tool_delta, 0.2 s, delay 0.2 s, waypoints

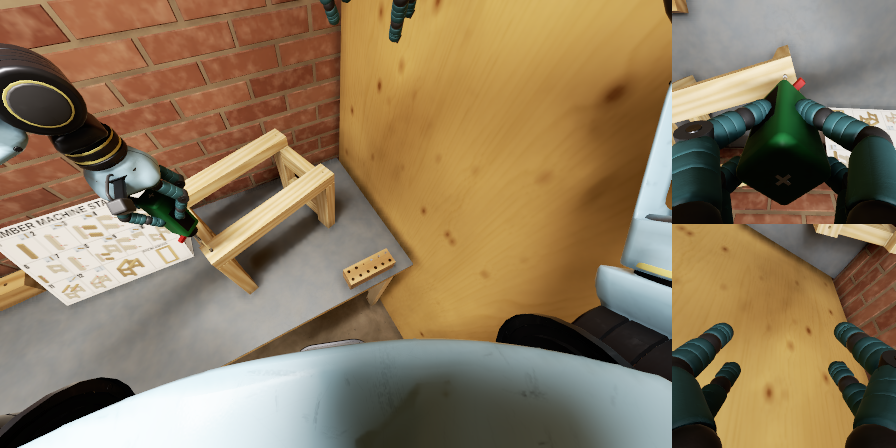R 45 121 406, 23 90 38, -85 -1 53, 78, tips 19 -47 131, 19 47 131, -19 47 131, -19 -47 131. L -311 356 243, 0 100 2, -88 1 -47, 16, tips 20 16 128, 19 -17 129, -19 -17 129, -19 17 129. Base. Camera 1597, 0 86 51, 100 0 0

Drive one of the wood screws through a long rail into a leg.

R500502500500500500499t500500500i500500500m500500500r500500500 L500500510499501502486t498465475i500549453m500549453r500450453 B500499500
